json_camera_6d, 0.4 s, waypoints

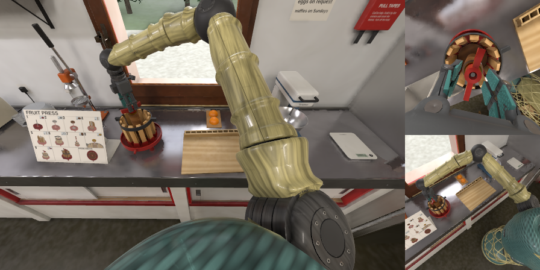R -387 -158 825, 1 70 71, 72 49 -49, 54. Base. Head -40 45. Camera 752, 0 -71 -71
{"arm": {"position": [-0.387, -0.158, 0.825], "rotation": [0.697, -0.515, 0.499, 0.717, 0.493, -0.492], "gripper": 0.054}, "base": [0.000, 0.000, 0.000], "head": [-0.698, 0.785]}

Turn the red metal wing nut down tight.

{"arm": {"position": [-0.387, -0.148, 0.835], "rotation": [0.695, -0.516, 0.500, 0.719, 0.492, -0.491], "gripper": 0.054}, "base": [0.000, 0.000, 0.000], "head": [-0.696, 0.785]}
